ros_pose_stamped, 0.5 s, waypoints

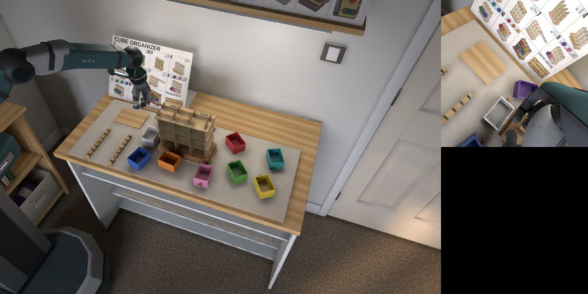R 396 540 216, 6 -54 -84, 1 84 -54, 7, tips 17 31 106, 18 62 108, 7 44 74. Base. Camera 985 -254 1108, -19 62 -76, 94 33 3
pose: {position: {x: 0.3960, y: 0.5402, z: 0.2159}, orientation: {x: -0.006, y: 0.960, z: -0.279, w: 0.029}}
gripper: {position: 0.0068}
thumb: {thumb_x: 0.0175, thumb_y: 0.0312, thumb_z: 0.1064}
index: {index_x: 0.0183, index_y: 0.0624, index_z: 0.1078}
middle: {middle_x: 0.0066, middle_y: 0.0438, middle_z: 0.0739}
base: {forward: 0.0000, left: 0.0000, turn_left: 0.000}

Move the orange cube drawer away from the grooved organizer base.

pose: {position: {x: 0.4015, y: 0.5214, z: 0.2247}, orientation: {x: 0.000, y: 0.948, z: -0.319, w: -0.002}}
gripper: {position: 0.0067}
thumb: {thumb_x: 0.0175, thumb_y: 0.0306, thumb_z: 0.1063}
middle: {middle_x: 0.0066, middle_y: 0.0438, middle_z: 0.0741}
